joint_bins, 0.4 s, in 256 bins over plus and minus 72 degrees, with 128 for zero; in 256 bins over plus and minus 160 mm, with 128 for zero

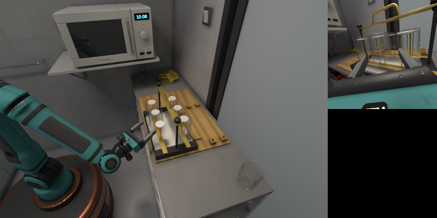R joints 40 0 139 124 76 29, 608 -231 887, 96 24 16, 23 -97 8, 87. Base. Camera 421 -724 1420, 39 67 -63, 85 -52 -3

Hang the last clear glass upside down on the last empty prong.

140 126 123 118 122 84 216 128 128 128
